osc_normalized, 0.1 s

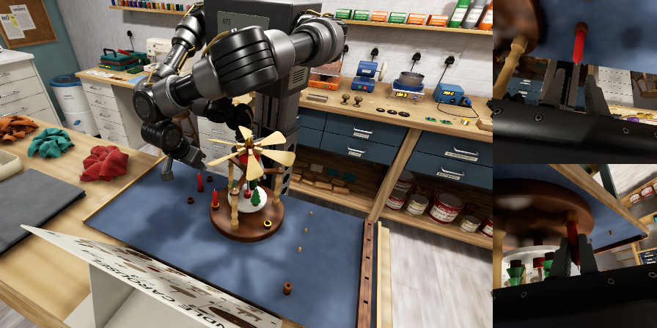R 284 226 79, 22 65 -72, -95 32 0, 12. L 408 72 111, -55 -10 -83, 18 -98 0, 29. Camera 794 592 587, -62 -52 -59, -66 75 3

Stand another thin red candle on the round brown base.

[0.000, 0.000, -0.005, 0.000, 0.000, 0.000, 1.00, 0.000, 0.000, 0.000, 0.000, 0.000, 0.000, 0.47]
